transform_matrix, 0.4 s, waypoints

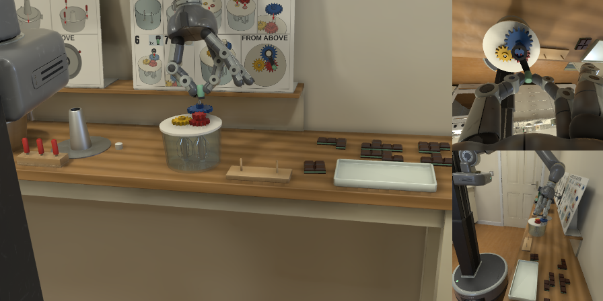R 564 -215 192, -35 -12 -93, -4 -99 14, 9, tips 0 -16 175, 30 108 170, 0 17 177, -30 95 176. Camera -629 -432 523, 92 13 -38, 12 -99 -5
matrix: 0.937 -0.038 -0.346 0.564 -0.084 -0.989 -0.118 -0.215 -0.338 0.140 -0.931 0.192; gripper: 0.009; thumb: 0.000 -0.016 0.175; index: 0.030 0.108 0.170; middle: 0.000 0.017 0.177; ring: -0.030 0.095 0.176

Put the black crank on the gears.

matrix: 0.942 -0.059 -0.330 0.565 -0.102 -0.988 -0.115 -0.215 -0.320 0.142 -0.937 0.181; gripper: 0.000; thumb: 0.000 0.009 0.162; middle: 0.000 -0.023 0.154; ring: -0.030 0.095 0.175
